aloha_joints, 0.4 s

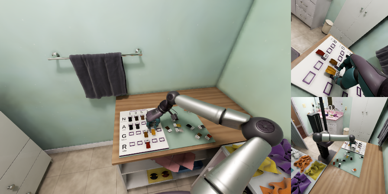R joints 57 63 86 99 -30 64 -66, 473 70 59, 0 0 -100, -10 100 0, 9, tips 15 29 124, 15 62 125, 6 45 63, -10 43 56, -22 42 51. Torso joints 520. Base. Camera 29 146 640, 79 -6 -61, -7 -100 0
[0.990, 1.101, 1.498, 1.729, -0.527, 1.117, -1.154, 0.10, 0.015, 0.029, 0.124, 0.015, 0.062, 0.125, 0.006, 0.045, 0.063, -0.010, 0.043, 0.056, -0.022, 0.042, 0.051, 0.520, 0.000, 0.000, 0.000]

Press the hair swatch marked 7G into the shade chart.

[0.989, 1.105, 1.490, 1.736, -0.531, 1.107, -1.154, 0.00, 0.017, 0.044, 0.120, 0.017, 0.048, 0.121, 0.006, 0.044, 0.063, -0.011, 0.044, 0.055, -0.022, 0.042, 0.051, 0.520, 0.000, 0.000, 0.000]
